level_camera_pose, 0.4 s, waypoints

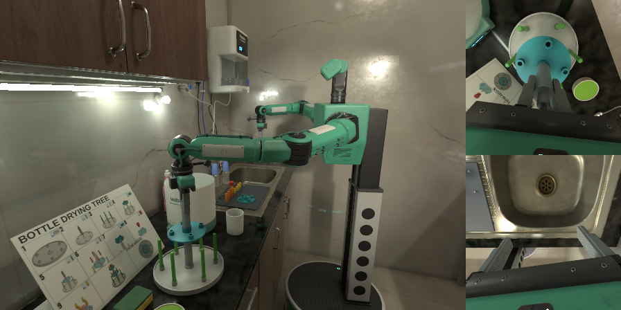R 203 320 1843, 0 100 0, 17 0 99, 110. L -167 366 778, 0 100 0, 44 0 -90, 27. Base. Camera 609, 0 23 97, 100 2 0
R551580711500600500517500599110 L458592445500600500544500410027 B500500500

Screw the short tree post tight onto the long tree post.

R551580711500600499517501599110 L458592445500600500544500410042
